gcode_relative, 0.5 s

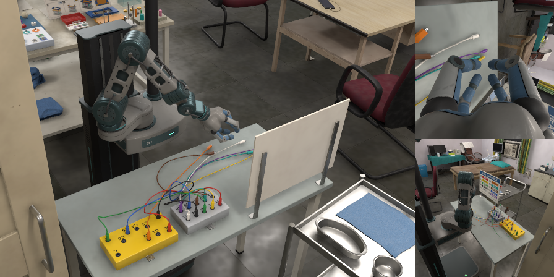R 364 252 126, 22 72 -66, 80 25 54, 29, tips 0 -24 158, 24 0 157, 0 24 158, -24 0 157. Base. Camera 1520 -892 1289, -60 53 -60, 63 77 5

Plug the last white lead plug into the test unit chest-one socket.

G91 G1 X-15.0 Y47.6 Z-44.9 A0.8 B0.5 C7.9 S29.1
